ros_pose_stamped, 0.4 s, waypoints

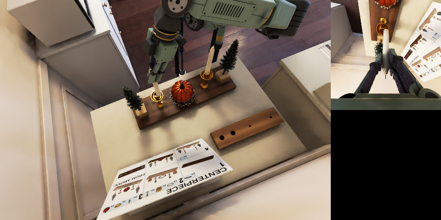R 619 -134 308, 28 -33 -90, 77 64 1, 16. Base. Camera 906 7 754, -34 -16 -93, -15 98 -12
pose: {position: {x: 0.6191, y: -0.1340, z: 0.3080}, orientation: {x: 0.416, y: 0.883, z: -0.091, w: 0.200}}
gripper: {position: 0.0157}
base: {forward: 0.0000, left: 0.0000, turn_left: 0.000}

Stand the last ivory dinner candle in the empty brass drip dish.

pose: {position: {x: 0.6123, y: -0.1500, z: 0.3069}, orientation: {x: 0.408, y: 0.886, z: -0.095, w: 0.199}}
gripper: {position: 0.0083}
base: {forward: 0.0000, left: -0.0002, turn_left: 0.000}
